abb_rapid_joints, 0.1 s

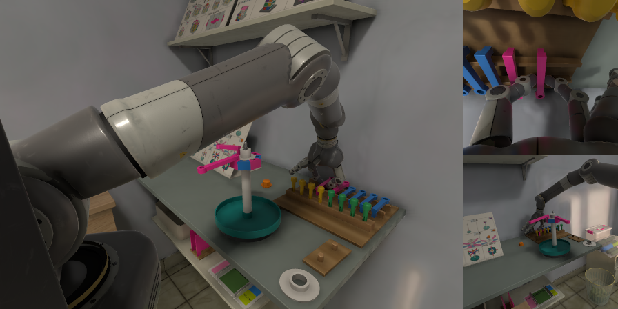R joints 68 67 37 59 -53 55 -82, 582 -610 46, 25 -18 -95, 81 58 10, 12, tips 0 -19 176, 30 124 157, 0 17 178, -30 125 157. Torso joints 697. Base. Camera -177 -198 444, 94 -9 -33, -11 -99 -4
MoveAbsJ [68.3,66.8,37.0,58.5,-53.0,54.7,-82.4], vmax, fine, tool0;
g_MoveTo 12.3;
Set_thumb [0.0,-19.1,175.6];
Set_index [30.3,124.4,156.8];
Set_middle [0.0,16.5,178.0];
Set_ring [-30.3,124.6,156.9];
Set_torso [696.6];
Set_base [0.0,0.0,0.0];

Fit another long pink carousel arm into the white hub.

MoveAbsJ [68.3,66.7,37.0,58.5,-52.9,54.9,-82.5], vmax, fine, tool0;
g_MoveTo 0.0;
Set_thumb [0.0,-15.6,174.2];
Set_index [30.3,122.9,158.2];
Set_middle [0.0,7.0,175.5];
Set_ring [-30.3,123.1,157.9];
Set_base [-0.1,0.0,0.0];
